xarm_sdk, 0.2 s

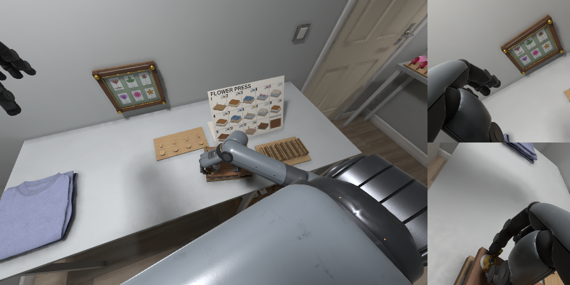R 399 -165 84, -1 -1 -100, 44 90 -1, 5, tips 16 30 123, 25 61 124, 6 44 71, -13 41 63. L 497 161 578, 0 0 -100, -100 0 0, 96, tips 17 13 122, 29 -106 123, 6 -107 125, -18 -107 121. Base. Head -28 55. Camera 114 -34 757, 50 -27 -82, -47 -88 0
right.set_servo_cartesian([399.1, -164.9, 84.0, -179.4, -0.2, 153.8])
right.set_gripper_position(47)
right.move_thumb(15.7, 30.4, 123.3)
right.move_index(24.8, 60.9, 124.0)
right.move_middle(5.6, 43.7, 71.4)
right.move_ring(-13.2, 40.5, 62.9)
left.set_servo_cartesian([496.9, 161.4, 578.0, 180.0, 0.0, -90.0])
left.set_gripper_position(850)
left.move_thumb(16.9, 12.7, 121.9)
left.move_index(29.1, -106.0, 123.5)
left.move_middle(5.6, -106.9, 124.6)
left.move_ring(-18.0, -107.0, 121.0)
base.move(0.0, 0.0, 0.0)
head.move(-28.0, 55.1)

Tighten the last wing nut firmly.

right.set_servo_cartesian([399.2, -163.8, 84.0, -179.4, 0.1, 153.6])
right.set_gripper_position(27)
right.move_thumb(16.7, 32.0, 122.8)
right.move_middle(5.6, 43.6, 69.2)
right.move_ring(-13.2, 40.5, 61.7)
left.set_servo_cartesian([497.0, 161.8, 577.9, 180.0, 0.0, -90.0])
head.move(-28.2, 55.1)
